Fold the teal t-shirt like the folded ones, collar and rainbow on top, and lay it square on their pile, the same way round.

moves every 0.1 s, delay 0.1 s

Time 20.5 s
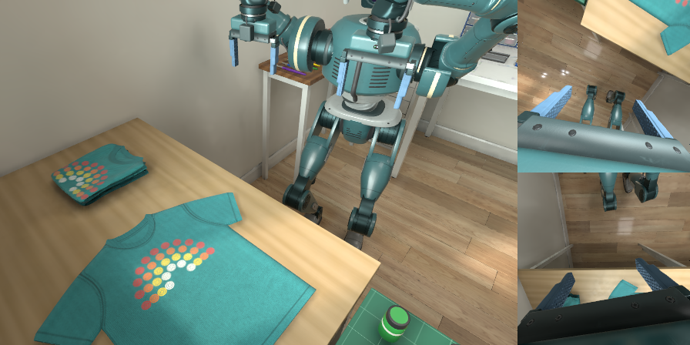C540 R495583463500600500588500452110e477540536 L556577403501600500413500549110e627535423

hold
R500498500 L500498500
R500492500e500492500 L500492500e500492500
R500484500e500484500 L500484500e500483500
R500477500e500478500 L500477500e500478500
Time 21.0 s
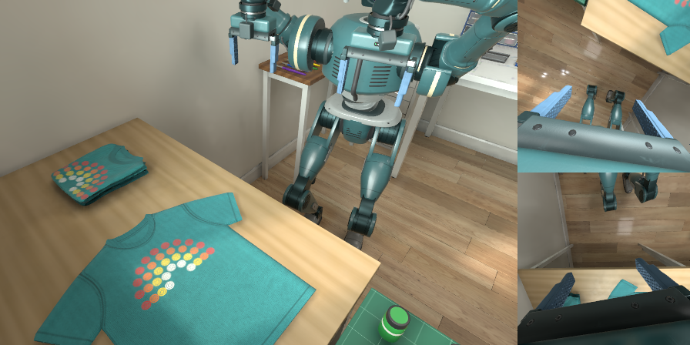C540 R495582463500600500587500452110e477539536 L556576402501600500413500549110e627535423

R500473500e501477500 L500473500e499477501
R500474500e501476500 L500474500e499477501
R500477500e501477500 L500477500e500478500
R500479500e500478500 L500479500e500479500
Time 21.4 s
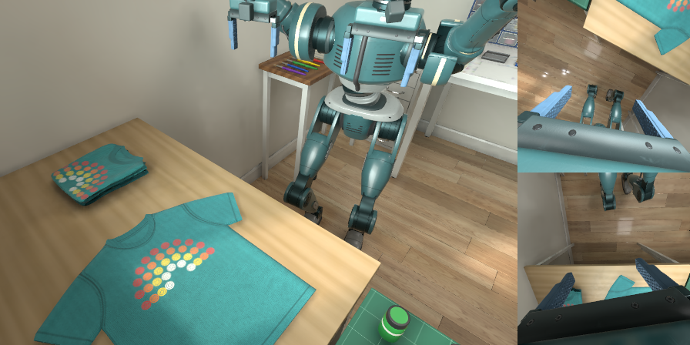C540 R495570463500600500587500452110e477530536 L556564403501600500413500549110e627525423

R500479500e500479500 L500480500e500479500
R500480500e500479500 L500480500e500479500
R500480500e500479500 L500480500e500479500
R500480500e499479500 L500480500e500479500
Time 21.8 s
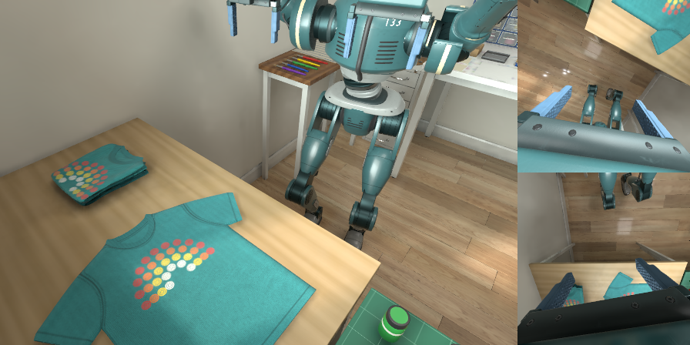C540 R496562463500600500587500452110e478521536 L556556403501600500413500549110e627516423

R500483500e498480500 L500483500e501480499
R500490500e498486500 L500489500e501485498
hold
hold
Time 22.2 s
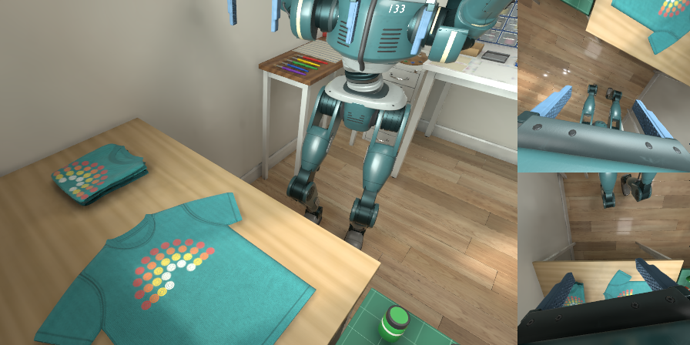C540 R496556463500600500588500452110e477513536 L556550403501600500413500549110e627508423

hold
L500499500
hold
B503500499
B510500496
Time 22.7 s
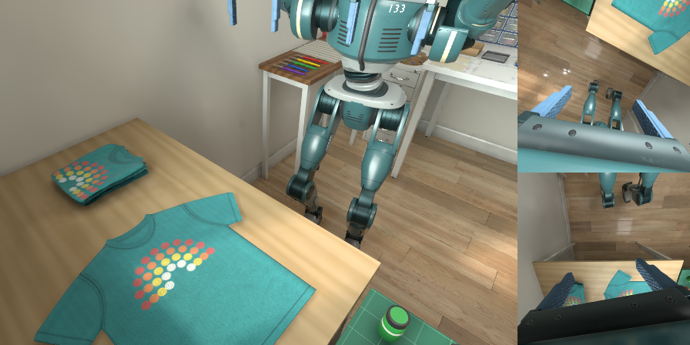C540 R496556463500600500587500452110e477513536 L556550403501600500413500549110e627508423

B521500492
B534500487
B545500482
B553500479
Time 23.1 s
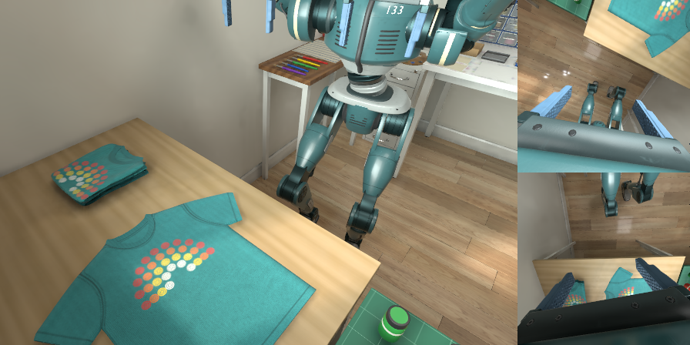C540 R491556459500600500586500450110e474513532 L550550397500600500414500551110e621508415

B560500476
B565500475
B569499473
B570499473
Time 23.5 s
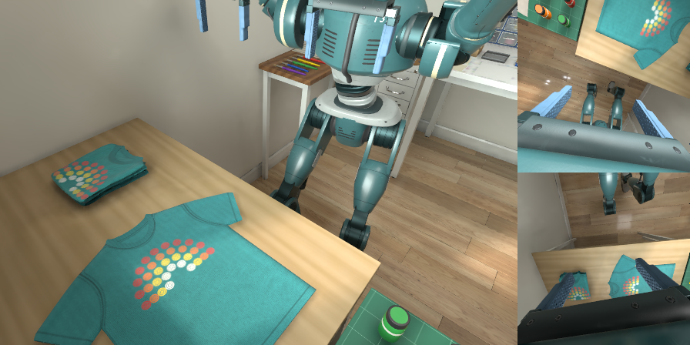C540 R475556445500600500583500444110e463513519 L530550379500600500417500556110e603508393

B568499473
B565499474
B560500476
B553500479
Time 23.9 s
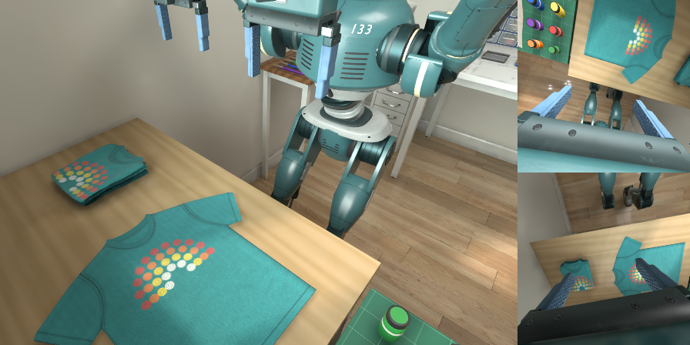C540 R455556430500600500578500438110e449513504 L505550360501600500422500563110e578508368

B544500482
B534500486
B523500491
B512500496
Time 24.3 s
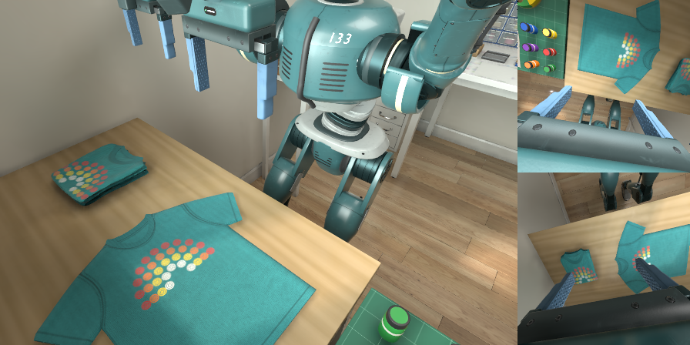C540 R441556420500600500575500434110e439513495 L486550348501600500426500567110e561508352

hold
hold
hold
hold
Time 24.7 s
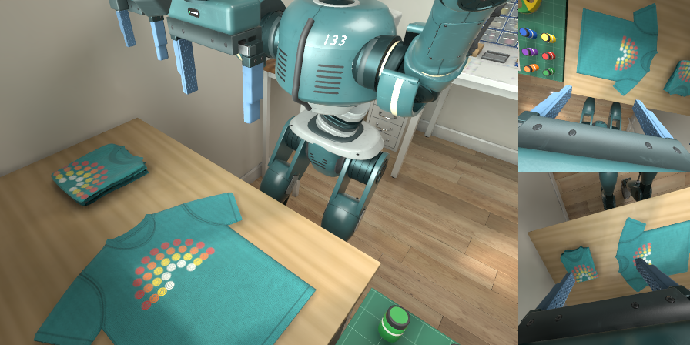C540 R439556419500600500574500433110e437513494 L484550346501600500426500567110e558508350

hold
hold
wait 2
R499500501500501500500
R496500503499503501500
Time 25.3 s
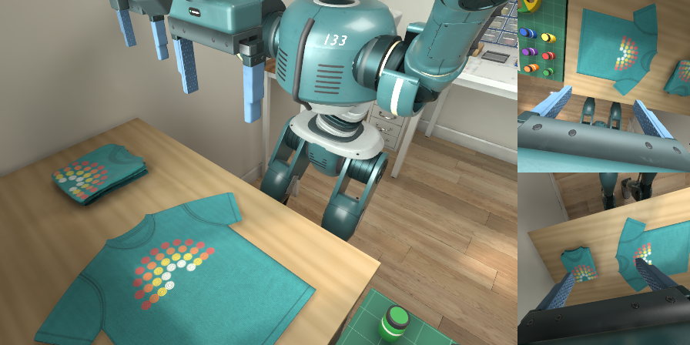C540 R439556419500600500574500433110e437513494 L484550346501600500426500567110e558508350

R492501506499505501500
R488501508498508501500e502502511
R484501511498510502500e503502514
R481502514497513503500e503503518
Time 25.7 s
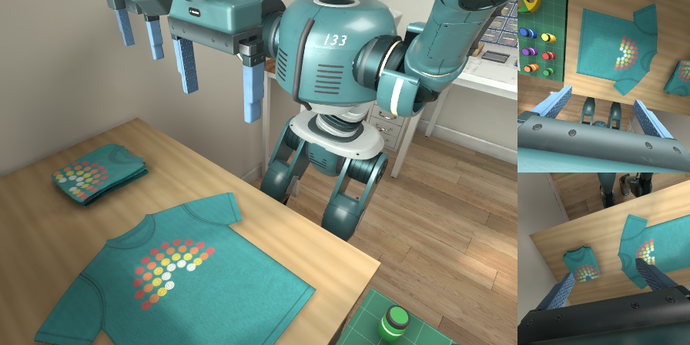C540 R436556421499600498569500428110e437514497 L484550346501600500426500567110e558508350

R479504517497515502500e503506520
R477505519496517502500e503508523
R476507521495518502500e503511525
R475509523495520502500e503514527
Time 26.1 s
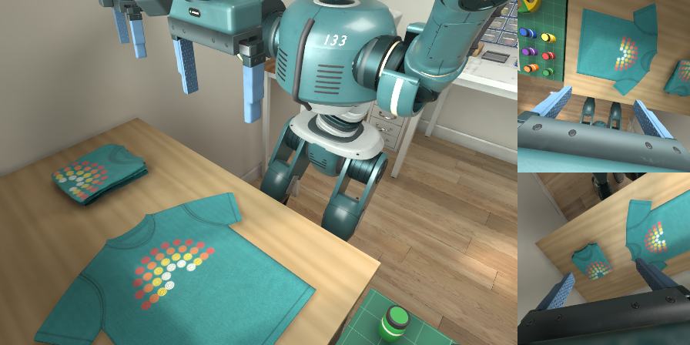C540 R427557428495600494553498415110e439516505 L484550346501600500426500567110e558508350

R475512525495521501500e503517527
R475515525494522499500e503520527
R477519524493522498500e503523527
R480524522493522498500e502528526
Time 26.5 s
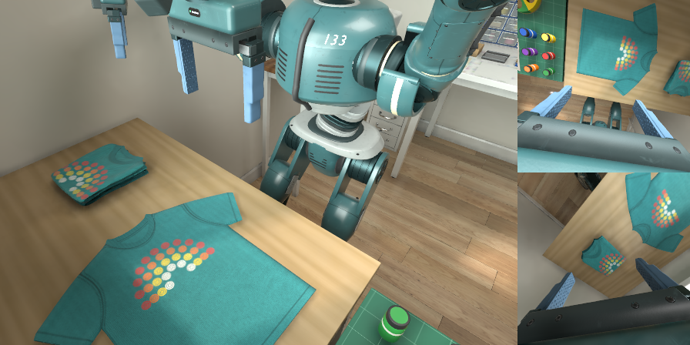C540 R417562438491599488525491404110e440523516 L484550346501600500426500567110e558508350

R483527518493521497500e500531523
R487531513493520496500e499534521
R490533507492519495500e497536516
R495536500492518494500e495538510
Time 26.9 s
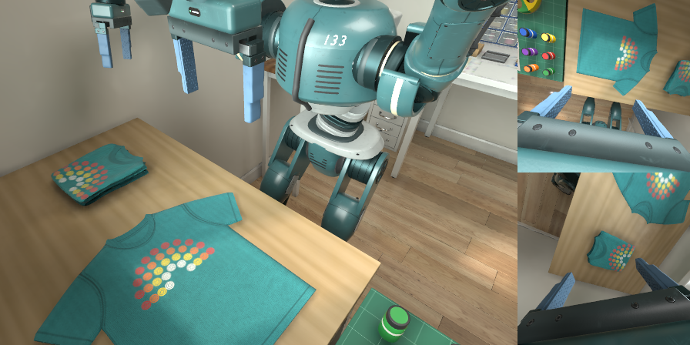C540 R410571446490598481498481402110e440536526 L484550346501600500426500567110e558508350

R499537493492516492500e493540505
R504537486493514491500e491539499
R507536479493513490500e488539493
R512535473494512488500e487540488
